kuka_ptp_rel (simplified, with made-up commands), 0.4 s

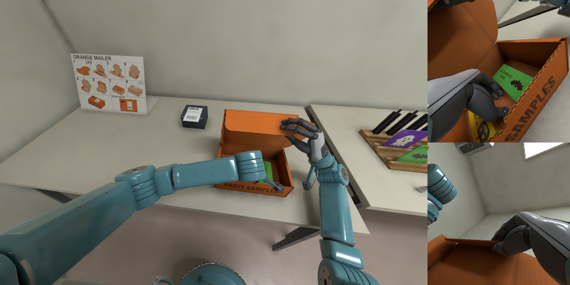R joints 23 7 13 89 134 -70 -98, 529 -182 210, 55 83 7, -13 0 99, 0, tips 12 41 124, 21 52 124, 5 60 129. L joints 63 -1 -75 93 17 -87 63, 475 -110 17, 0 -1 -100, -96 29 0, 27, tips 14 -26 124, 21 -66 125, 4 -69 125. Torso joints 228. Base. Head 5 47. Camera 178 7 502, 68 6 -73, 9 -100 0

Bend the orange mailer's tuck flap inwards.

R: PTP_REL {A1 -0.77, A2 0.14, A3 0.03, A4 1.65, A5 -0.33, A6 1.28, A7 1.39}
R: SET_thumb({thumb_x -0.8, thumb_y -11.1, thumb_z 4.0})
R: SET_index({index_x 0.6, index_y 6.0, index_z 2.2})
R: SET_middle({middle_x 0.2, middle_y 14.9, middle_z 6.3})
L: PTP_REL {A1 -0.01, A2 0.01, A3 -0.03, A4 0.11, A5 -0.04, A6 -0.08, A7 0.05}
L: GRIP(29.6)
L: SET_index({index_x 0.0, index_y -1.3, index_z 0.6})
